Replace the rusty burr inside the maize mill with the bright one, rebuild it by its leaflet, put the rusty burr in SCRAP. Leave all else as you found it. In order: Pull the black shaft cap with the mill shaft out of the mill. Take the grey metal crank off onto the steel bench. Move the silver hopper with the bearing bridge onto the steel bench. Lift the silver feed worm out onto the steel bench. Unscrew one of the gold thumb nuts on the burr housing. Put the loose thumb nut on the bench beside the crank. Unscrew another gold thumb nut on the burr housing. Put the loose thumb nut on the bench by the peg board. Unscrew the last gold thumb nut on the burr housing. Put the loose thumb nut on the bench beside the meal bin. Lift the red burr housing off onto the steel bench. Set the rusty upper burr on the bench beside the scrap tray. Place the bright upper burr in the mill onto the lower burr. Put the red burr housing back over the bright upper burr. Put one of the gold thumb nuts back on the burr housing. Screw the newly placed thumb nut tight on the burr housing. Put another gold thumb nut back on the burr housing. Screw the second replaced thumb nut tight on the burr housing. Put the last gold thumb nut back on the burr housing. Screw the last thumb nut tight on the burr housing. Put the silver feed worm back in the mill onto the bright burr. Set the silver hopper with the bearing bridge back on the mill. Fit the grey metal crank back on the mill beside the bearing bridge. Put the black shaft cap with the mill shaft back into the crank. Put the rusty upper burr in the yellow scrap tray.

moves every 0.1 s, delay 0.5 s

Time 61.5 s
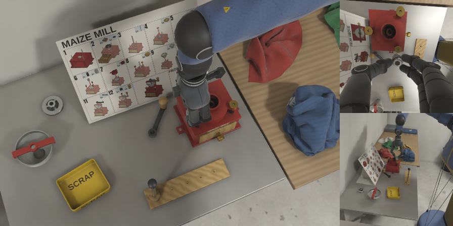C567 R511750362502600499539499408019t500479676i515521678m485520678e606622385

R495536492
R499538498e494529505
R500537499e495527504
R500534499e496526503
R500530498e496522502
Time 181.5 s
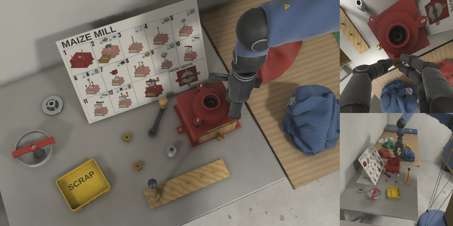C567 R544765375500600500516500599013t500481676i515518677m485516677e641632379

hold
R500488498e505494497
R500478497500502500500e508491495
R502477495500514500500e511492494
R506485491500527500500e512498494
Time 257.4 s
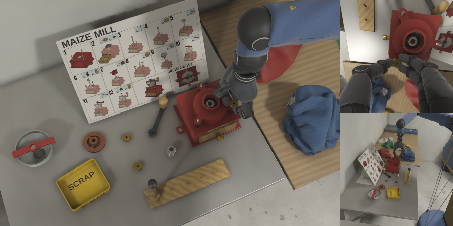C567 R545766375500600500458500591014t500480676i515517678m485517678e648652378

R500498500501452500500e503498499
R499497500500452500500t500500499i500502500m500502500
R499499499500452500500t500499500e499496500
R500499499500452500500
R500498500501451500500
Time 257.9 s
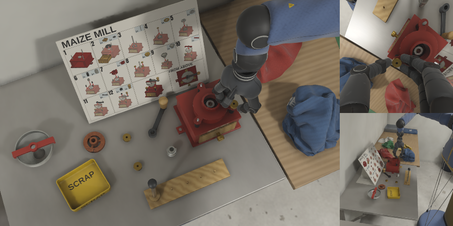C567 R545765375500600499415500552021t500476676i515520677m485521678e646648379

R499499499500451500500m500502500e500498500
R499499499500450500500
R498498499501450500500i500501500e500496500
R498498499501450500500t500499500
R498498499500450500500e500497500
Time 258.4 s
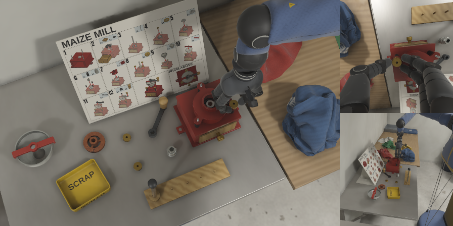C567 R545765376500600500405500468023t500476676i515522678m485521678e646646379

R499499499500450500500
R499499499500450500500e502497500
R499499498500450500500
R499498498501450500500e500497500
R499499498501451501500
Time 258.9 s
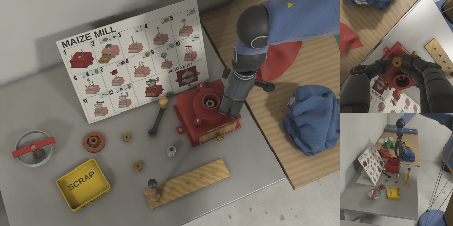C567 R545765376500600500468500405025t500476676i515523678m485523678e645644379

R499498498500450501500e501497499
R499499498500450500500
R499498498500450500500
R500499497500450500500e501498499
R500498497500450501500
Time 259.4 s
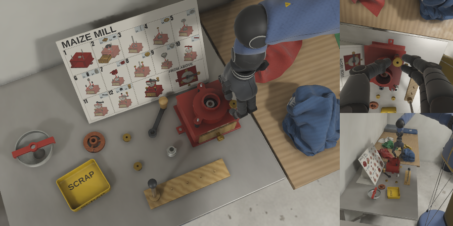C567 R544765376501600500556500417026t500475676i515523678m485523678e643642379

R500498497501450501500t500499501e501497498
R500499498501450500500
R499499498500451500500
R500499498500452500500
R500499498500452500500
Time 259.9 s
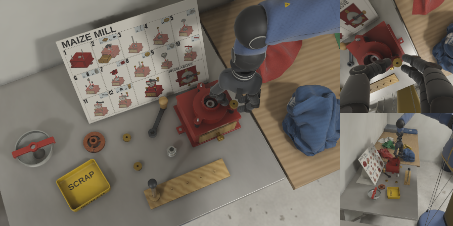C567 R544765375500600500600500494025t500476676i515523678m485523678e643640380

R501499498500452500500
R500499498500462500500t500506499i500496500m500496500
R500500499500478500500
R500500499500492500500t500506500
Rt500499500i500496500m500496500
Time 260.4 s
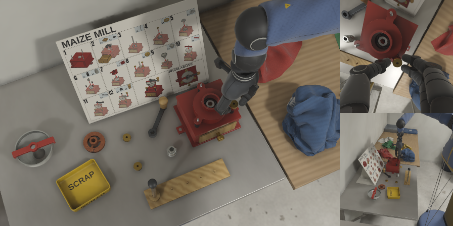C567 R544765375500600500567500575026t500475677i515523678m485523678e643639379

Rt500503499i500499500m500499500
Rt500508496i500496498m500496498
Rt500512495i500494497m500494497
R499499499500511500500t500508498i500497499m500497499
R499498499500529500500t500508497m500496499
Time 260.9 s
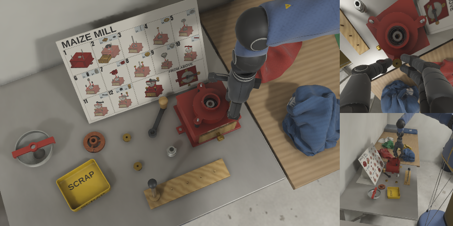C567 R544766375500600500517500598019t500479677i515520678m485520678e643639379

R499498499500543500500t500509497i500496499m500495499e502503499
R499498500500548500500t500511496i500495498m500493498
R499498500500549500500i500494498
R499499500500549500500m500492497e503505499
R499498500500550499500t500512496i500493498m500491497
R499498500500550499500
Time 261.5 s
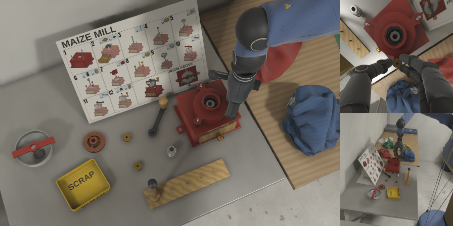C567 R544766375500600500535500594015t500480676i515517677m485518677e643640379

R500499499500550500500e502505499
R500498499501550500500
R500498499500550500500
R500499499500551500500e504506498
R500498499500550499500
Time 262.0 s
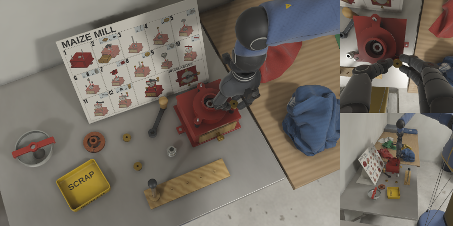C567 R544766375500600500597500523013t500481676i515517677m485518677e643643380

R500498498500550499500
R500499498500550500500e504504499
R500499498500551500500
R500498498500550500500
R500499498500550500500e502504499
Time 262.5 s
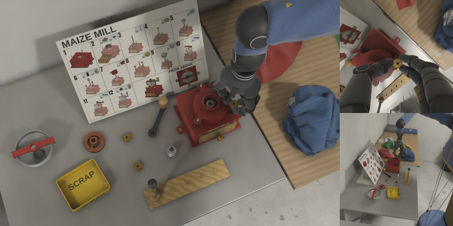C567 R544766376500600500583500444013t500482676i515517677m485518677e644644379

R499499498500550500500
R499498498500550500500
R499498498499550500500e505506498
R499499498499551500500
R499498498500550500500e504504498
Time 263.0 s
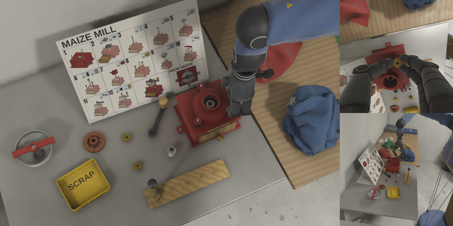C567 R545766376500600500506500400013t500481676i515517677m485518677e645646379

R498498498500549500500
R498498498500548500500
R498498498500548500500e503503499
R498499498500548500500
R498499498500548500500
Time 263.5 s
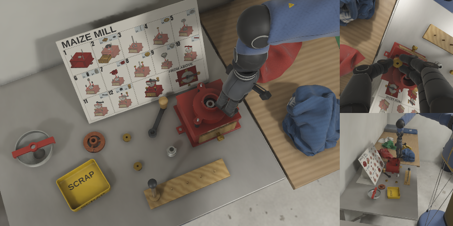C567 R545766376500600499418500442013t500481676i515517677m485518677e646648379

R498498499500549500500e502503499
R498498499500548500500
R498499499500548500500
R498499499500544500500t500509496i500495498m500494498e503504498
R498498499500529500500t500503499i500499499m500498499e501497499
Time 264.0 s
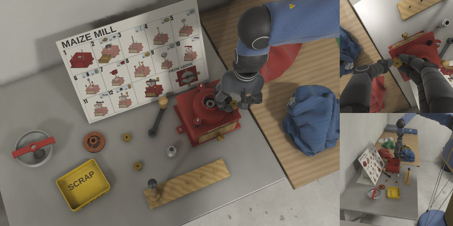C567 R545766375500600500402500517013t500481676i515516677m485517677e647649379

R499498499500510500500t500499500i500501500m500501500e501492499
R499498500500486500500t500498500i500503500m500502500e499487500
R500497500501469500500t500497500i500504500m500504500
R500497499501460500500t500497500i500504500
R501498499500456500500m500502500e502496499
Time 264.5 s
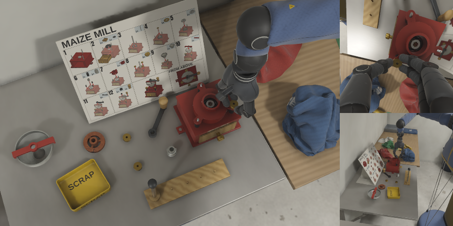C567 R545766375500600500449500586013t500481676i515516677m485518677e647651379

R500497500500453500500
R499497500500453500500
R500499499500452500500i500502501m500501500e503499499
R500499499500452500500i500502501
R500498499500452500500i500502501e500497500
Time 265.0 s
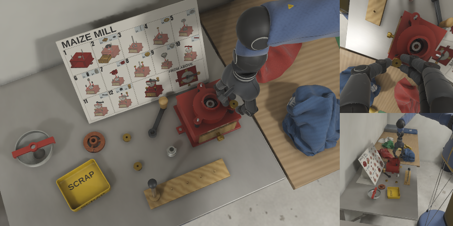C567 R545766375500600500428500569021t500477677i515519677m485521677e646647379

R499498499500452500500m500501501
R498499500501451501500m500502501e501497499
R499499499501450501500i500501500
R499498499500450500500
R499498499500450500500e498496500
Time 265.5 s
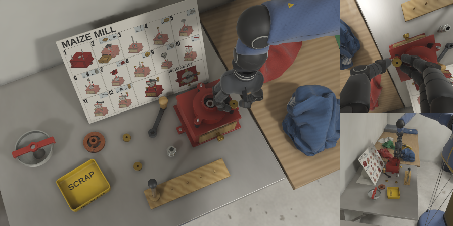C567 R545766375500600499401500490024t500476677i515522677m485522677e645644379

R498499499501450500500
R498498499501450500500
R499499498500450500500e500498500
R499498499500450500500
R499498499500450500500e500496500
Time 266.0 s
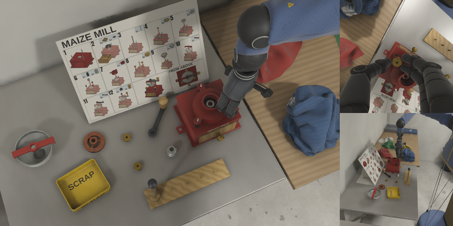C567 R545765376500600500446500416025t500476677i515523678m485523678e645643379

R499499498500450500500
R499499498501450501500
R499499497501451501500
R500498497500452500500
R500498498500452500500
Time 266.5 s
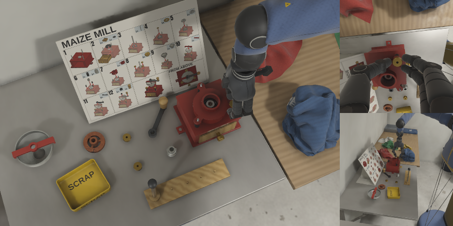C567 R544765376500600500534500406025t500476677i515523678m485523678e643640379

R499498498500450500500
R499499498500450500500t500499500e503498499
R500499498500450500500
R500498498501451501500e503497498
R500497498500450501500
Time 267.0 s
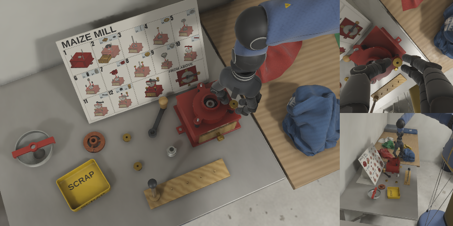C567 R544765375500600500595500469025t500476677i515523678m485523678e643640380

R500499497500450500500
R501500497500451500500e501498499
R501500499501458500500t500506500i500496500m500495500
R500500499500474500500
R499500498500488500500i500496500m500495500
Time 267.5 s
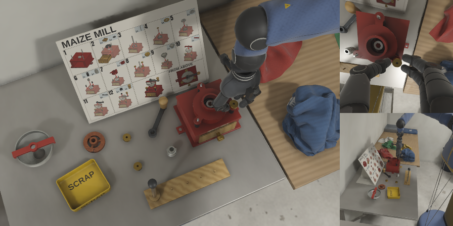C567 R544765375500600500583500556026t500475677i515523678m485523678e643638379

Rt500501500i500499500m500499500
Rt500505498i500498499m500497499
Rt500510496i500495498m500494497
Rt500514494i500491497m500490496
R500498499500506500500
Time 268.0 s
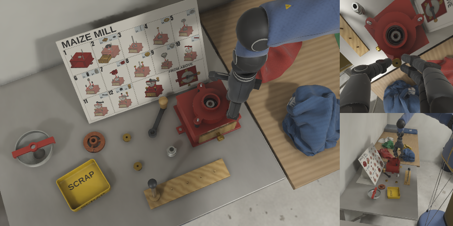C567 R544766375500600500521500598020t500478677i515521678m485520678e642637379

R499498500500524500500t500513495e504502499
R499498500500540500500
R499498500500547500500e504504499
R499498500500548500500
R499498500500549499500
R499498500500550499500e503505500
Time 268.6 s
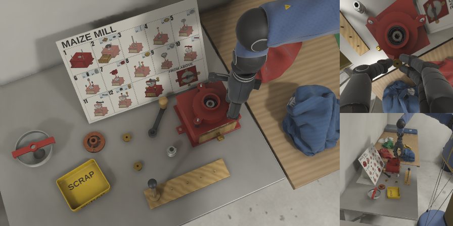C567 R544766375500600500524500597014t500481676i515517677m485518677e642637379

R500498500500551500500
R500498499500550500500e503504499
R500498499500550499500
R500498499500550499500
R500498499500550500500e505505498
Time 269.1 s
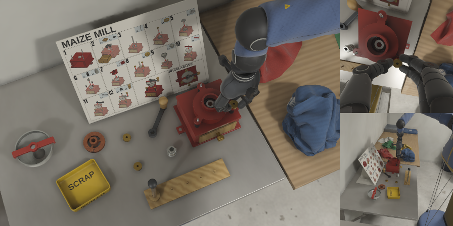C567 R544766375500600500589500545013t500481676i515517677m485518677e642639379

R500498499500550500500
R500498499500551500500
R500498498500550499500e503504500
R500498498500550499500
R500498498500549500500e502503499
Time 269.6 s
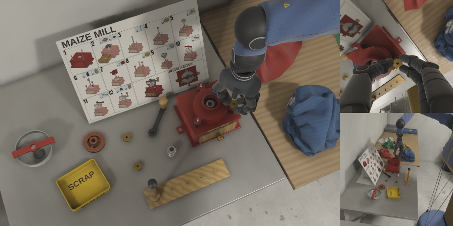C567 R544766376500600500590500457013t500482676i515517677m485518677e643641380

R500498498500551500500
R500498498500551500500
R499498498500550500500e505505498
R499498498500550500500
R499497498500550500500
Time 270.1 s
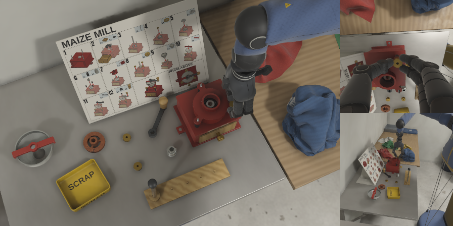C567 R545766376500600500511500401013t500482676i515517677m485518677e644643379

R498498498500550500500e503504499
R498498498500549500500
R498497498500548500500
R498498498500548500500e504505499
R498498498500548500500
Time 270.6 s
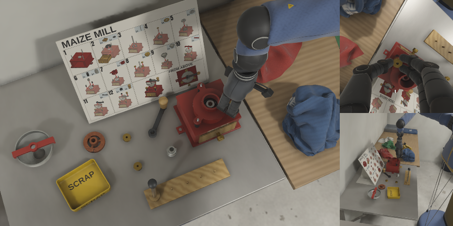C567 R545766376500600500434500425013t500482676i515517677m485518677e645645379

R498498499500548500500e503503499
R498498499500548500500
R498498499500548500500e503502499
R498498499500548500500
R498498499500547500500t500510496i500495498m500492497
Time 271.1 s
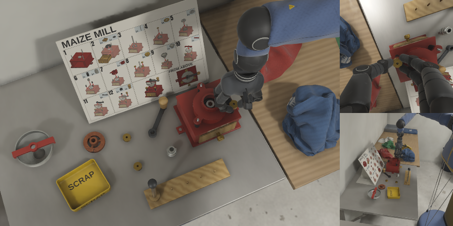C567 R545766375500600500400500504013t500481676i515517677m485518677e646647379

R498498499500534500500t500504498i500498499m500497499
R499497500500516500500t500499500i500501500m500501500e501499499
R499497500500490500500t500498500i500502500m500502500
R500497499501467500500t500498500i500503500m500503500
R501497499501455501500t500498499i500503500m500504500e504498497
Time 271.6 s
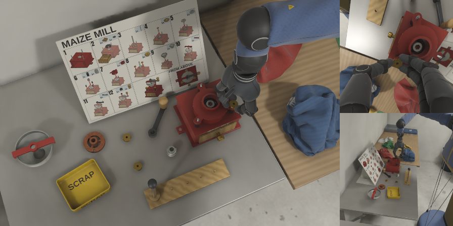C567 R545766375500600500439500579013t500481676i515516677m485518677e646648379

R501497500500451501500m500503500
R500497500500451500500m500501500
R499497499500452500500t500499500e500497500
R499499499500452500500i500502500
R500499500501452500500i500503501m500501501
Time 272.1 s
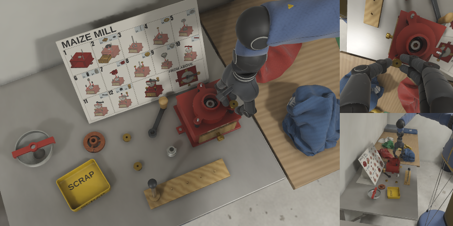C567 R545766375500600500433500574019t500478677i515519677m485520677e646648379

R500499499501452500500t500499501e499496500
R500498499500451500500
R498498499500451500500
R499500499500450500500m500502500e500499500
R499499499501450500500m500501500
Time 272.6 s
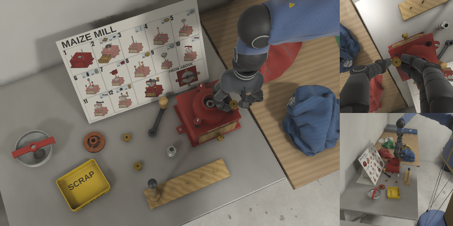C567 R545765375500600499400500495023t500476676i515521677m485522677e646646379

R499498499501450500500
R498498499500450500500e501497500
R498498499500450500500
R499498499500450500500e500496500
R499499498500450500500
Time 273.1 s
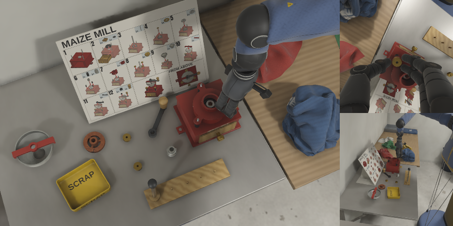C567 R545766376500600499442500419025t500475677i515523678m485523678e645645379

R499499498501451501500
R499499498501450501500e503498498
R500498498500450500500
R499497498500449500500
R499498498500450500500e500497500
